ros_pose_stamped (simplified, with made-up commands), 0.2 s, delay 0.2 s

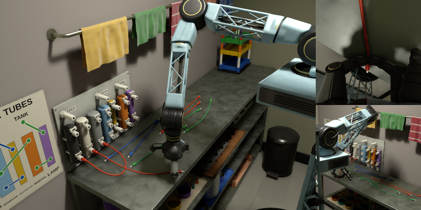R 428 410 6, 0 0 -100, 69 -72 0, 0, tips 0 -13 159, 30 118 163, 0 9 161, -30 118 163. Base. Camera -221 1161 867, 62 -64 -46, -73 -68 -4
pose: {position: {x: 0.4278, y: 0.4097, z: 0.0058}, orientation: {x: -0.928, y: -0.373, z: -0.002, w: 0.001}}
gripper: {position: 0.0000}
thumb: {thumb_x: 0.0000, thumb_y: -0.0135, thumb_z: 0.1586}
index: {index_x: 0.0303, index_y: 0.1176, index_z: 0.1631}
middle: {middle_x: 0.0000, middle_y: 0.0088, middle_z: 0.1608}
ring: {ring_x: -0.0303, ring_y: 0.1176, ring_z: 0.1629}
base: {forward: 0.0000, left: 0.0000, turn_left: 0.000}

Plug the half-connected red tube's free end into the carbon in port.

pose: {position: {x: 0.4307, y: 0.4135, z: 0.0302}, orientation: {x: -0.923, y: -0.385, z: 0.001, w: 0.002}}
thumb: {thumb_x: 0.0000, thumb_y: -0.0087, thumb_z: 0.1555}
index: {index_x: 0.0303, index_y: 0.1106, index_z: 0.1681}
middle: {middle_x: 0.0000, middle_y: 0.0022, middle_z: 0.1567}
ring: {ring_x: -0.0303, ring_y: 0.1087, ring_z: 0.1689}
